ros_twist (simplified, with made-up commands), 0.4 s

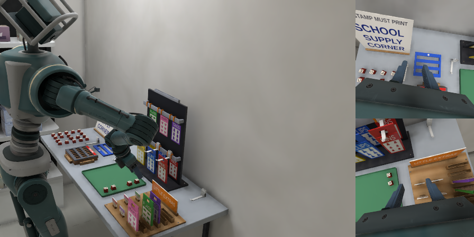R 370 -197 134, 50 0 -87, 0 -100 0, 57. L 464 434 172, 51 -6 -86, -11 -99 0, 40. Base. Camera -289 -1354 866, 56 76 -34, 82 -57 7

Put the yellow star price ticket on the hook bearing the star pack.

right_twist: {linear: {x: -0.095, y: -0.153, z: -0.112}, angular: {x: 0.00, y: 0.00, z: 0.00}}
right_gripper: {position: 0.057}
left_twist: {linear: {x: 0.013, y: 0.053, z: -0.203}, angular: {x: 0.00, y: 0.04, z: 0.08}}
left_gripper: {position: 0.040}
cmd_vel: {linear: {x: 0.000, y: 0.000}, angular: {z: 0.000}}
